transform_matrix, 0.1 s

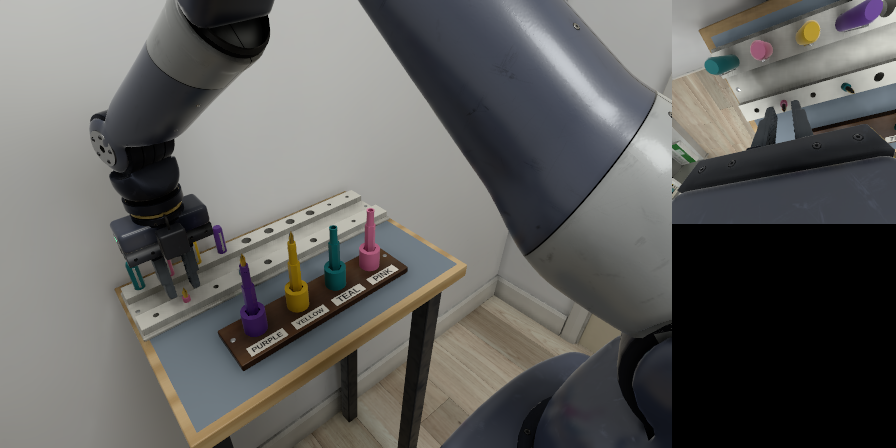R 570 174 34, 0 0 -100, 0 -100 0, 23. Base. Camera 81 258 434, 66 -49 -57, -61 -79 -3
matrix: 1.000 0.001 -0.004 0.570 0.001 -1.000 0.000 0.174 -0.004 0.000 -1.000 0.034; gripper: 0.023
base: 0.000 0.000 0.000

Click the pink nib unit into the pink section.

matrix: 1.000 0.001 -0.003 0.571 0.001 -1.000 0.002 0.174 -0.003 -0.002 -1.000 0.018
